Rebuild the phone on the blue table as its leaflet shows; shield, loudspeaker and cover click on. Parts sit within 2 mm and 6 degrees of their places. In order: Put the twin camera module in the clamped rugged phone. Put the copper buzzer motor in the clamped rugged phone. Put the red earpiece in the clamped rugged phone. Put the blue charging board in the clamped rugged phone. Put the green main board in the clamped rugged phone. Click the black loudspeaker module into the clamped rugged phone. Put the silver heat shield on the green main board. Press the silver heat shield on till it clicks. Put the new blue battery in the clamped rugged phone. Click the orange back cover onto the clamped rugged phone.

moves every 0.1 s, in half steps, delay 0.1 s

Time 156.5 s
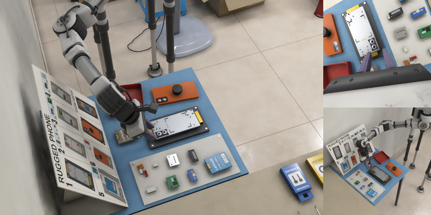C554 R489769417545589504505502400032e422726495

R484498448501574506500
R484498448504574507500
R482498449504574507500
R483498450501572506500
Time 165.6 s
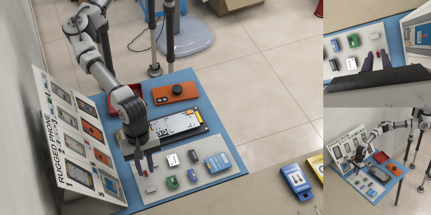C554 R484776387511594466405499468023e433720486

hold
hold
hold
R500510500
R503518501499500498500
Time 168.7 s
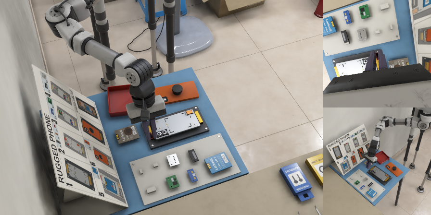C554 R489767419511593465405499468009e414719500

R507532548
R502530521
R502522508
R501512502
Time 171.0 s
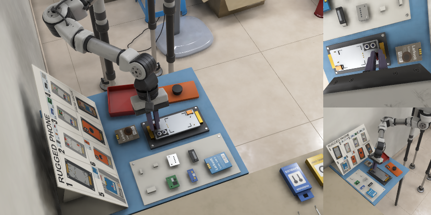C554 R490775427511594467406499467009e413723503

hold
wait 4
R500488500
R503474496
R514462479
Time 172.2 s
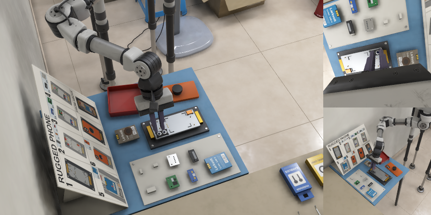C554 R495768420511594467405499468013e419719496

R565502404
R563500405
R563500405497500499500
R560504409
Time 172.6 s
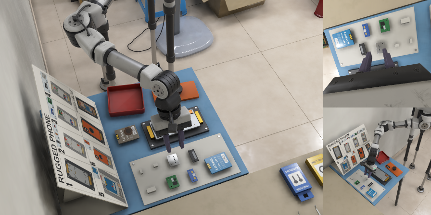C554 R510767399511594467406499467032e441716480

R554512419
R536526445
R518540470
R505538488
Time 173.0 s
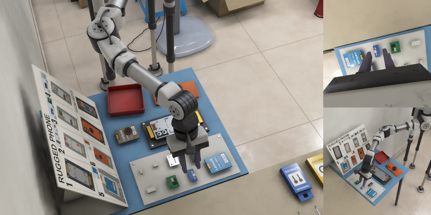C554 R520771385511594467405500467032e456717475

R501524497
R500512500
R500506500498500501500
R500502500
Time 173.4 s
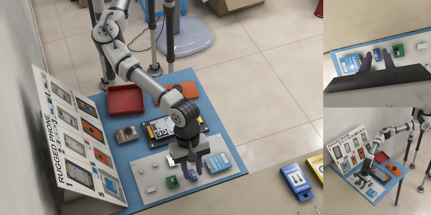C554 R520775384511593466405500467032e457719475

hold
hold
R501508502499500498500
R504516503
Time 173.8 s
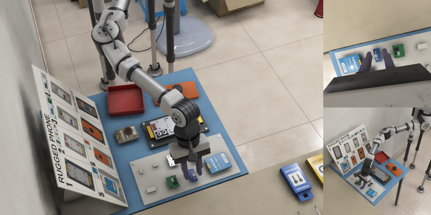C554 R520776385511593465405499467032e457719475

R504518503
R501514502
hold
hold
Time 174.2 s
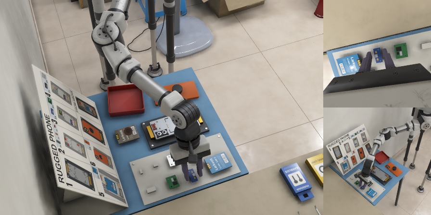C554 R521779385512593465405499467032e456721476

hold
R500500500500502500484
hold
hold
hold
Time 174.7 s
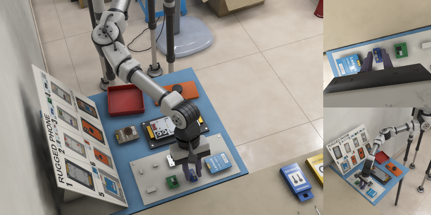C554 R521779385511593465405499468019e456721476

hold
hold
R500500500500500500496
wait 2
R500484500
R501466502
R501444515
R501438536
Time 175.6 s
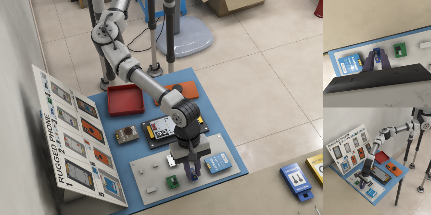C554 R521775385511593465405500468019e455718476

R502456567
R506480592502498499500
R508498604e442510524
R507502607e448516525
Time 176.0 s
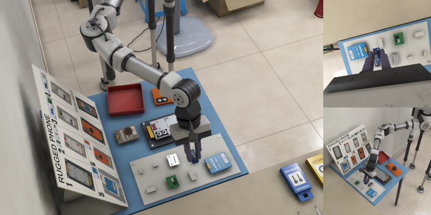C554 R521767397512593464405499468019e447715478

R507504607
R507502607
R505504604
R505508595
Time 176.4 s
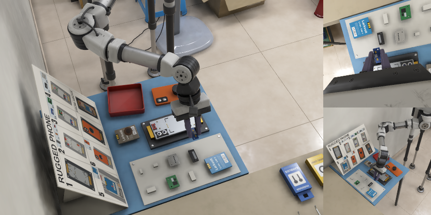C554 R523767421512593464405499468019e435718484

R504520571
R505530543501500502500
R501528520
R501520506
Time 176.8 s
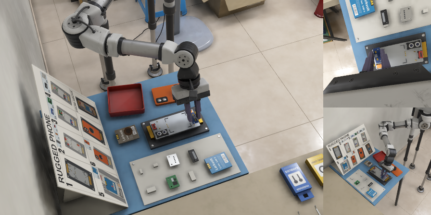C554 R523770433511593464405499468019e432720486

hold
R500504500
hold
hold
R500502500502500499500
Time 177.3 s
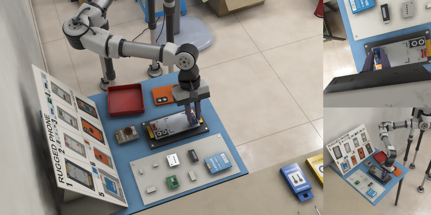C554 R523773433511593464405498468019e432721486

R503504501
R503506501502502499500
R500508500
R500510500
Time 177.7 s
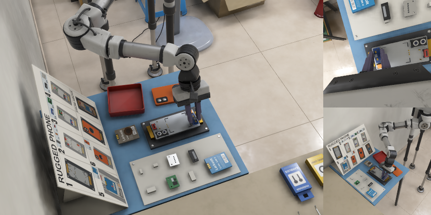C554 R524774433511593465405499468019e433722486

R500510500
R500508500
R499508498
hold
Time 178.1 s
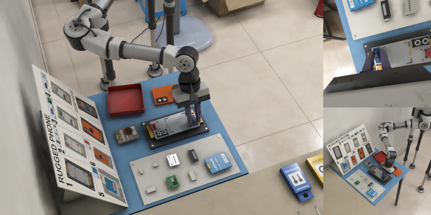C554 R523776433511593465405499468019e433723486

hold
R500500500
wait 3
R500500500500500500510
R500500500500500500504
hold
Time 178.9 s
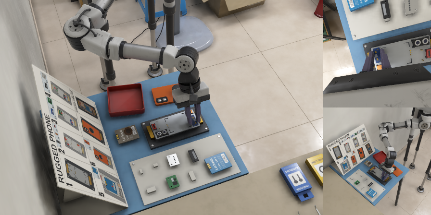C554 R523776433511593465405499468023e433723486

hold
hold
hold
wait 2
R500486500
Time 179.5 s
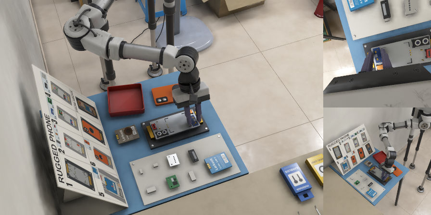C554 R523776433511593465405499468023e433723486

R498472496
R491460475
R480460449500500500521
R469472419
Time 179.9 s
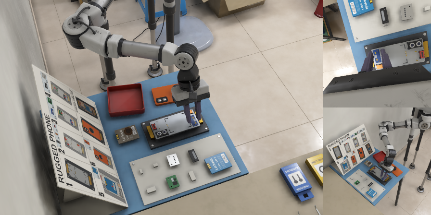C554 R522769429511593465405499468023e432719486

R460488403
R458498395
R457500394
R458500391498498501500
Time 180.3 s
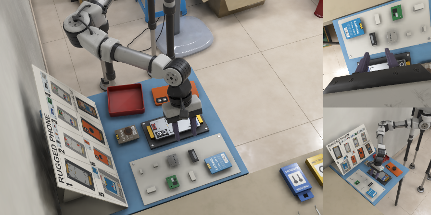C554 R513767409511593466405500468044e435717484

R458500391
R459502397
R463508409
R472524435
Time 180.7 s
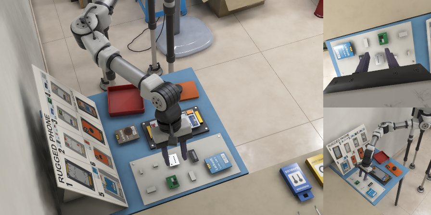C554 R505768388512593466405500467044e443716480

R487538464
R495536487
R500524496
R500512500
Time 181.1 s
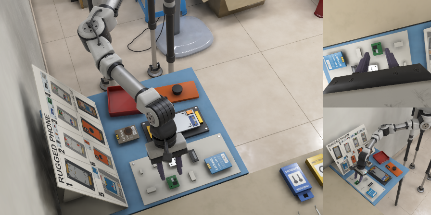C554 R503774384512593466405500467044e446718479

hold
hold
hold
R500510500
R500520500
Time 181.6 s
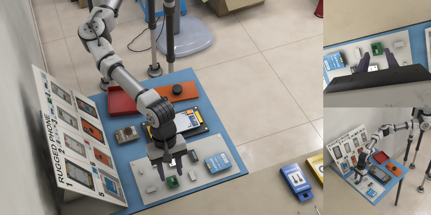C554 R503775384511593465405500467044e446719479

R501522502
R500516500
R500508500
hold
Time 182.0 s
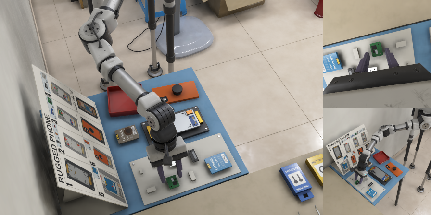C554 R503779384511593466405500467044e446720479

hold
R500500500500500500484
hold
hold
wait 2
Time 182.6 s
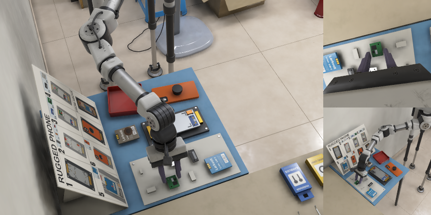C554 R504779384511593465405500467032e446721479

hold
R500500500500500500496
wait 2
R500484500
R499466503
R497444520
R493440542
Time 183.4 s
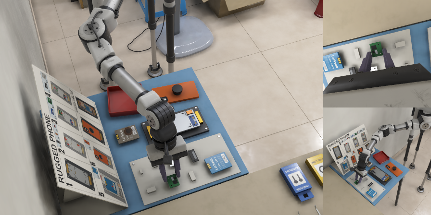C554 R504776384511593465405500467031e446719479

R487456573
R484482594
R482498607e421514551
R480502608
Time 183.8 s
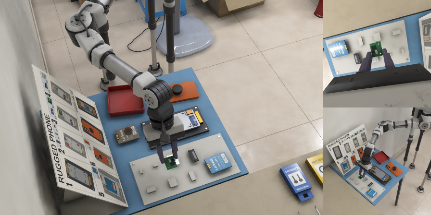C554 R501767397511593465405499468031e434716484

R480502608
R483502609
R484502606
R485506599
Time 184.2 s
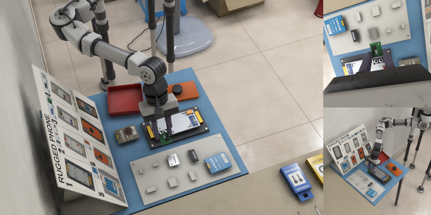C554 R497767421511593464405499468031e417718497

R488518575
R491526548
R496526522
R500520509
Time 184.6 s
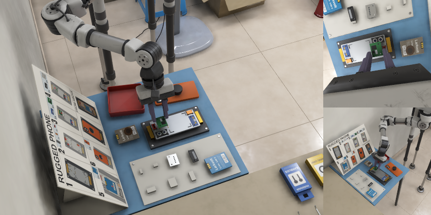C554 R494771434511593465405499468031e412721504

hold
hold
hold
R499502498
R497504499
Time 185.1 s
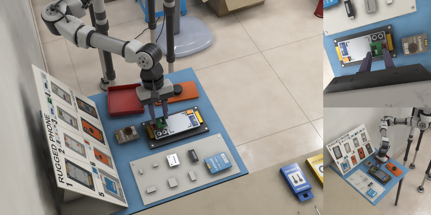C554 R495772434511593465405499468031e412722504

R498506501
R500508500
R500508500
R500510500
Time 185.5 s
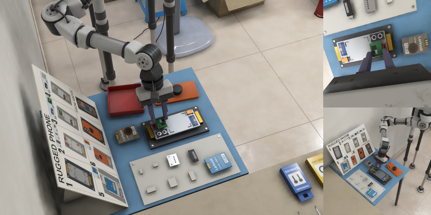C554 R494774434511593465405499468031e412722504

R500508500
R500508500
hold
hold
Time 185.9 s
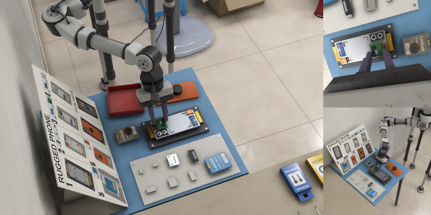C554 R494775434511593465405499468031e412723504

R500502500
hold
hold
R500502500500500500510
R500502500500500500504
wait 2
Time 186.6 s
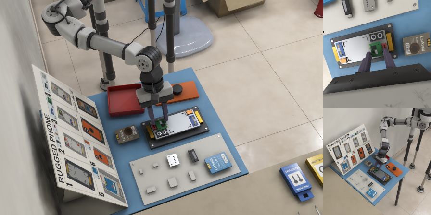C554 R494775434511593465405499468041e412723504

hold
R499502498500502500500
hold
hold
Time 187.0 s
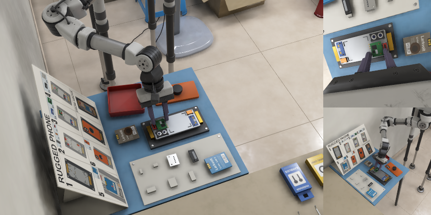C554 R494776434511593465405499468036e412723504

hold
R499486498
R502470495
R517460477
R536462456500500500497
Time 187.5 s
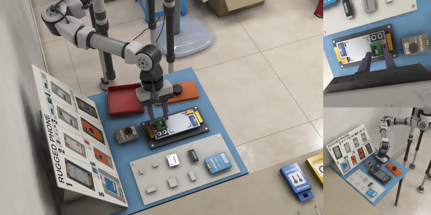C554 R495772434511593465405499468035e413721502

R557476436
R567490421
R575498415
R574500413500500500500
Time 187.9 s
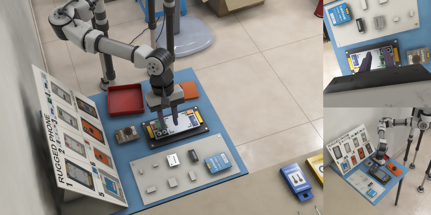C554 R506767420511593466405500468032e427718489

R571502417
R564508425
R547522448498498501500
R525536471
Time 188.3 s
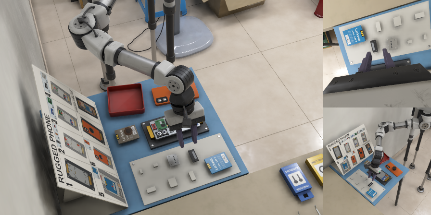C554 R520768405511594467405500468032e444717480

R507536487
R503526496
hold
R500504500
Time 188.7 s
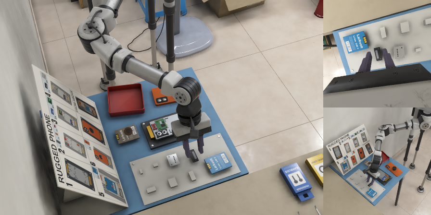C554 R522774402511593466405499467032e446720479

hold
hold
hold
R500510500
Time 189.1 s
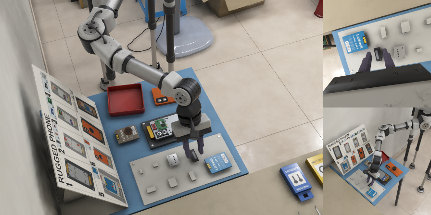C554 R522775402511593466405499467032e445720479

R498520501502502499500
R498524501
R500518500
hold
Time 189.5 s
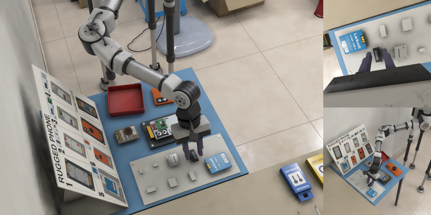C554 R522778402511594467405500468032e446721480

hold
R500500500
R500500500500500500481
hold
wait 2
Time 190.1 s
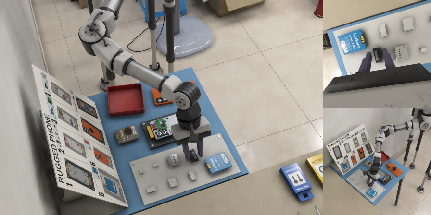C554 R522779402511594467405500468030e446722480

hold
hold
hold
R500500500500500500493
R500500500500500500504
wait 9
R500482500
R499464503
R501444522
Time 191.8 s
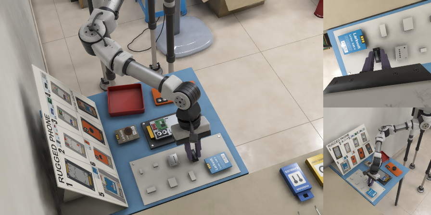C554 R522777402511594467405500468019e445720479

R503442548
R503458578
R505484599501500502500e458500520
R505500608e462514522
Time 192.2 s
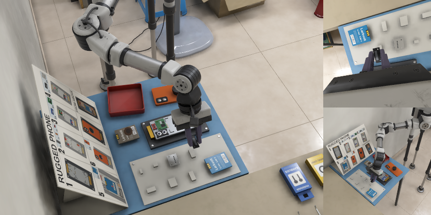C554 R522767413511593466405500468019e438717482

R505506604501498502500e466512521
R504514580e477514517
R503528553e488518511
R502528526e497516506
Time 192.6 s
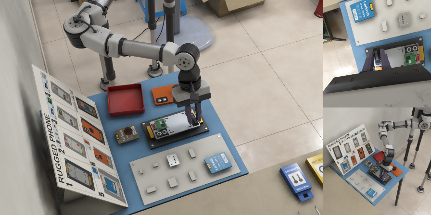C554 R523768430510593465405498468019e433719485

R501522511e499512503
R501510502e498504501
hold
R499500498
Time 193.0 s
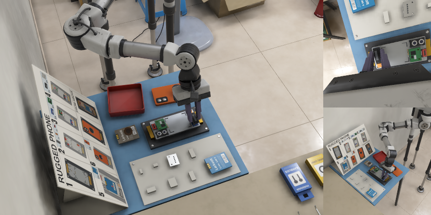C554 R523773434510594466405499467019e433721486

hold
hold
R500502500
R500504500499502498500
R500508500
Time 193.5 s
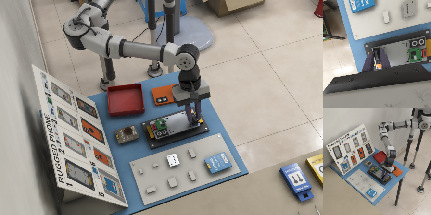C554 R523773433510593466405499468019e433721486

R498508501
R500510500
R500508500
R500506500
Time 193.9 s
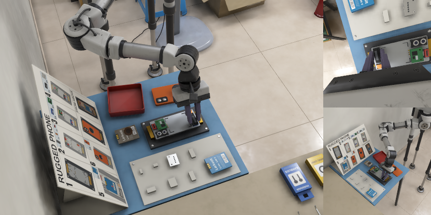C554 R523775434511593466405499468019e433722486

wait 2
R500506500
R500512500
R500516500
R500520500
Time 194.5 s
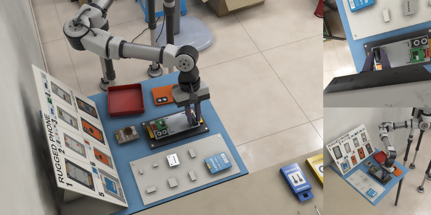C554 R523775434511593465405499468019e433723486

hold
hold
R499508498
R499500498
R499498498
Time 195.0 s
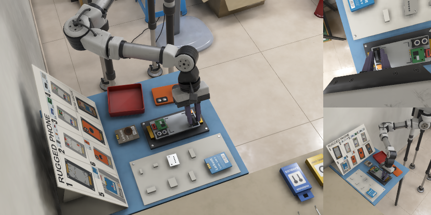C554 R523775434511593465405499468019e433723486

hold
hold
R499496498500500500510
R499496498500500500504
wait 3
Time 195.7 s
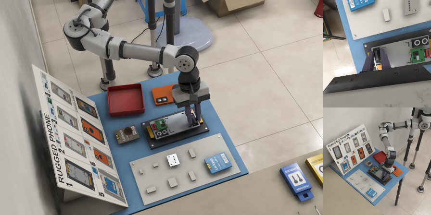C554 R523775433511593466405499468023e433722486

hold
R501502502
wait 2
R500500500
hold
R500498500
R500484500
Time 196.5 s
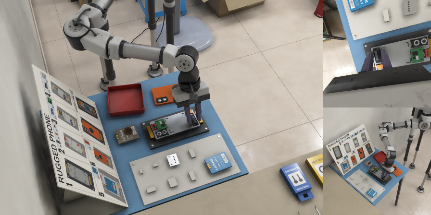C554 R523775434511593466405499468023e433722486

R497472495
R486464474500502500500
R475468448501504502521
R461478423
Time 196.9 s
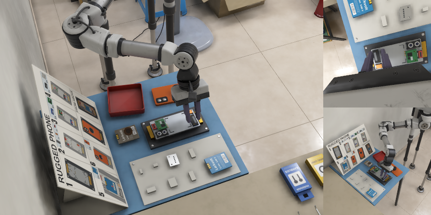C554 R521768429510593466405499469023e432719486

R457492410500504500500
R450500402
R451502404500504500500
R454504409498504501500
